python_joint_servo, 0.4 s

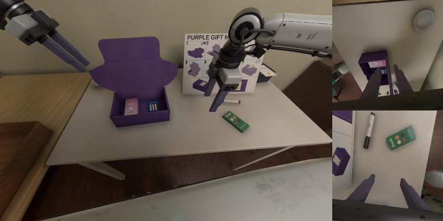R joints 110 56 -104 112 -79 89 -26, 423 -256 895, 1 0 -100, -99 17 -1, 77. L joints 103 28 -86 37 -64 102 -76, 603 226 1006, -5 -45 -89, 100 -4 -3, 36. Torso joints 273. Base. Camera 144 -14 1236, 61 -12 -79, -19 -98 0
right.servo_j([1.913, 0.978, -1.809, 1.947, -1.383, 1.545, -0.458])
right.gripper.move(0.077)
left.servo_j([1.790, 0.489, -1.496, 0.649, -1.118, 1.777, -1.329])
left.gripper.move(0.036)
torso.move(0.273)
base.move(0.000, 0.000, 0.000)

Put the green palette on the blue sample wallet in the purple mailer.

right.servo_j([1.951, 1.299, -1.824, 2.033, -1.435, 1.632, 0.023])
left.servo_j([1.790, 0.490, -1.496, 0.650, -1.119, 1.776, -1.328])
